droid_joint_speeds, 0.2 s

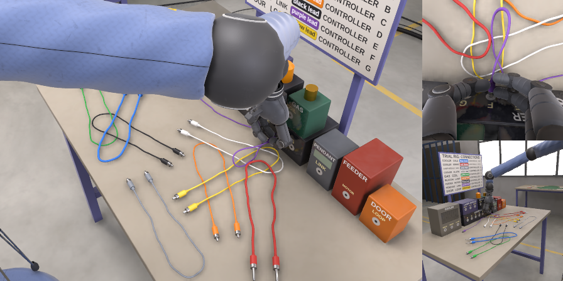R joints 79 51 -105 80 -62 -7 42, 830 -494 46, 9 -3 -100, 23 97 -1, 4, tips 0 -16 159, 15 9 160, -15 13 161. Torso joints 855. Base. Camera 93 -925 874, 53 47 -70, 66 -75 0

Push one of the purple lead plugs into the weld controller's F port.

[0.00, -0.02, 0.00, -0.05, 0.00, 0.02, -0.03, 1.00, 0.000, 0.000, 0.000, 0.000, 0.000, 0.000, 0.000, 0.000, 0.000, 0.000, 0.000, 0.000, 0.00]
